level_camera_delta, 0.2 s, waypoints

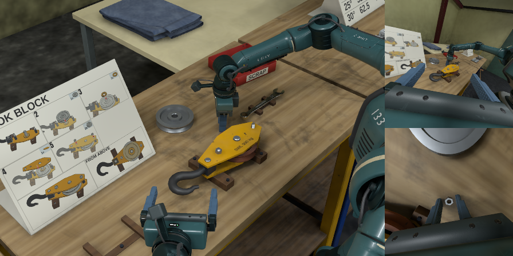R 91 983 1229, -1 100 2, -3 -2 100, 32. L -19 735 693, 13 7 99, 99 -7 -12, 110. Base. Camera 996, 0 63 78, 100 0 0

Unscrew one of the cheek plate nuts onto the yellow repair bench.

R500491500500500500500 L500500500 B500500500
